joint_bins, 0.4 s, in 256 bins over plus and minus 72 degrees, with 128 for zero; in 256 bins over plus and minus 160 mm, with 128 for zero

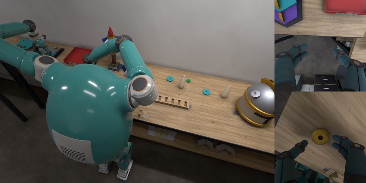R joints 115 -6 -107 74 -71 56 -39, 306 194 48, -1 -1 -100, 71 -71 0, 67, tips 0 -43 146, 12 41 147, -12 41 147. L joints 87 115 -93 100 -74 71 -89, 333 574 198, 1 0 -100, 0 -100 0, 68, tips 0 43 146, 12 -42 147, -12 -42 147. Torso joints 471. Base. Camera -388 -339 948, 61 19 -77, 29 -96 0

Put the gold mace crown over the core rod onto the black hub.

123 125 124 124 124 124 128 137 128 128 128 128 128 128 128 128 128 128 128 128 128 128 128 128 137 128 128 128 128 128 128 128 128 128 128 128 128 128
